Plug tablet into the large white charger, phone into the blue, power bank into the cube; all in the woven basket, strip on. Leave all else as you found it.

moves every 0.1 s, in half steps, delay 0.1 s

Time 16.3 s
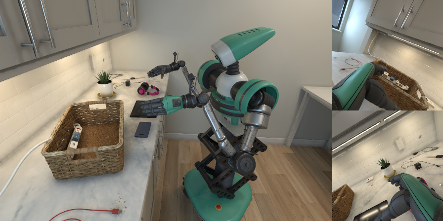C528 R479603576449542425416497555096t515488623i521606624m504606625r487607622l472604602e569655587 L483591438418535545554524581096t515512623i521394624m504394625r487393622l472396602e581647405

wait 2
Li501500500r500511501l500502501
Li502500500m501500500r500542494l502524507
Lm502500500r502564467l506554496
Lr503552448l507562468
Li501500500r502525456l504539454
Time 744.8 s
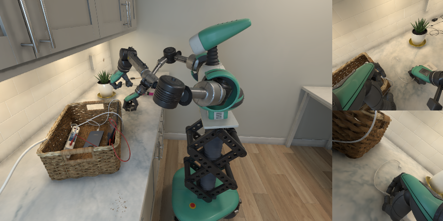C528 R440649523496599489401495488000t518535606i519554608m506544574r490540566l479539559e506571601 L440592488521593530597482487028t516484607i516423608m506457574r490460566l479461560e501562402

Ri501494497m500500497l501500497
Rt501506498i501494497m500500497r500500497
Rt500506498m500500497r500500497l501500498
Rm500500497l500500498
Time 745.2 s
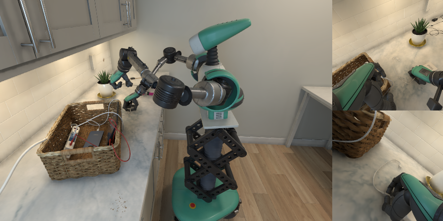C528 R440649523496599489401495488000t518536605i520553608m506544570r490540562l479539556e506571601 L440592488521593530597482487028t516484607i516423608m506457574r490460566l479461560e501562402

Rm500500497r500500497l500500498
hold
R500494500m500500497r500501497l500501498
R500488500
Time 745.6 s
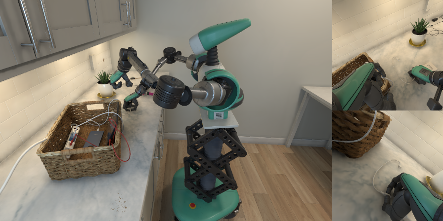C528 R440649523496599489401495488000t517536606i520553608m506544566r490540559l479540554e506571601 L440592488521593530597482487028t516484607i516423608m506457574r490460566l479461560e501562402

R500478500t501505498m500500497r500501498l500501498
R500472500
R500468500m500501498r499501498l500501498
R502466499
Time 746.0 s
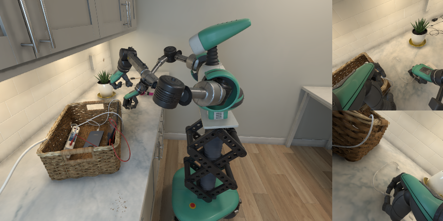C528 R440644523496599489401495488000t517536606i520553608m506544563r490541557l478541552e507569602 L440592488521593530597482487028t516484607i516423608m506457574r490460566l479461560e501562402

R502476499e505482502
R500490500
hold
hold
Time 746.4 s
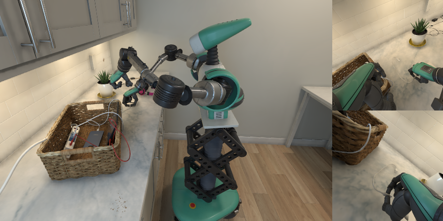C528 R440641523496599489401495488000t517536606i520553608m506545563r490542556l478542551e507566602 L440592488521593530597482487028t516484607i516423608m506457574r490460566l479461560e501562402

hold
hold
hold
R494476507504496514500 L492502517504498489500t500498500i500502500
R489456514509494524500 L484506536510498478500t501492500i501508500
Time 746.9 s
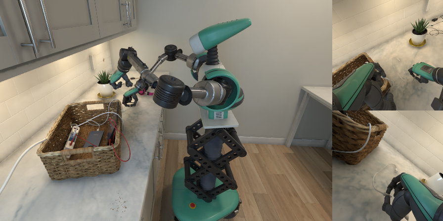C528 R440640523495599490401494487000t517536606i520553608m506545563r490542556l478542551e507566602 L440592488522593530597481487028t516484607i516423608m506457574r490460566l479461560e501562402

R485454520513492532500 L480508547510500473500t502488500i502512500
R485462520513492533500 L478508548510500473500t501495500i500501500
R485464520512492534500 L479508545510498473500t500497498i500502498m500500498r500500498l500500499
R487464519512492534500e515502517 L478510543511498475500t500503500i500503500m500499500r499500500l499500500
